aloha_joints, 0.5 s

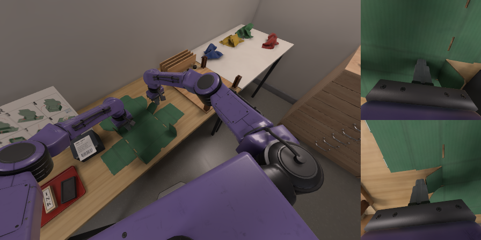R joints 86 10 61 41 -48 -76 30, 662 -141 50, 7 2 -100, -34 94 0, 0. L joints 84 11 64 59 -59 -75 87, 586 77 15, 0 0 -100, -33 94 0, 0. Torso joints 772. Base. Camera 111 -32 694, 48 -24 -84, -45 -89 0
[1.473, 0.194, 1.113, 1.025, -1.032, -1.316, 1.524, 0.00, 1.502, 0.167, 1.062, 0.709, -0.844, -1.318, 0.518, 0.00, 0.772, 0.000, 0.000, 0.000]

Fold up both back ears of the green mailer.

[1.466, 0.189, 1.112, 1.014, -1.033, -1.313, 1.518, 0.00, 1.555, 0.141, 1.040, 0.801, -0.840, -1.318, 0.624, 0.00, 0.771, 0.000, 0.000, 0.000]
